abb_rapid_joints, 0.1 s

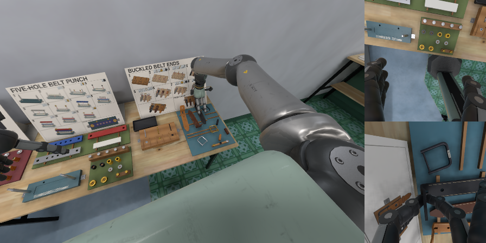R joints 88 24 -128 41 -62 28 -61, 665 -365 60, -4 0 -100, -100 8 4, 0, tips 0 -8 144, 23 93 137, 0 7 146, -23 94 137. L joints 153 61 -136 128 -84 28 -123, 400 339 347, 0 0 -100, 0 -100 0, 126, tips 0 76 145, 23 -74 147, 0 -74 147, -23 -74 147. Torso joints 790. Base. Head -22 54. Camera 124 -27 707, 54 -22 -81, -37 -93 0
T_ROB_R: MoveAbsJ [87.9,23.9,-128.3,41.0,-62.2,27.9,-61.3], vmax, fine, tool0;
T_ROB_R: g_MoveTo 0.0;
T_ROB_R: Set_thumb [0.0,-8.5,143.5];
T_ROB_R: Set_index [23.0,93.2,137.1];
T_ROB_R: Set_middle [0.0,6.6,146.5];
T_ROB_R: Set_ring [-23.0,93.5,136.8];
T_ROB_L: MoveAbsJ [152.6,60.8,-135.6,127.8,-83.7,28.1,-123.1], vmax, fine, tool0;
T_ROB_L: g_MoveTo 126.1;
T_ROB_L: Set_thumb [0.0,75.7,144.9];
T_ROB_L: Set_index [23.0,-74.0,146.6];
T_ROB_L: Set_middle [0.0,-74.0,146.6];
T_ROB_L: Set_ring [-23.0,-74.0,146.6];
Set_torso [790.4];
Set_base [0.0,0.0,0.0];
Set_head [-22.0,54.0];

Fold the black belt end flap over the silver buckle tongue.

T_ROB_R: MoveAbsJ [91.8,27.0,-126.7,47.3,-64.8,25.5,-60.5], vmax, fine, tool0;
T_ROB_R: Set_thumb [0.0,8.8,133.6];
T_ROB_R: Set_index [23.0,89.0,139.8];
T_ROB_R: Set_middle [0.0,-24.6,127.3];
T_ROB_R: Set_ring [-23.0,88.7,139.9];
T_ROB_L: MoveAbsJ [152.6,60.9,-135.6,127.9,-83.7,28.1,-123.0], vmax, fine, tool0;
Set_head [-21.8,54.1];
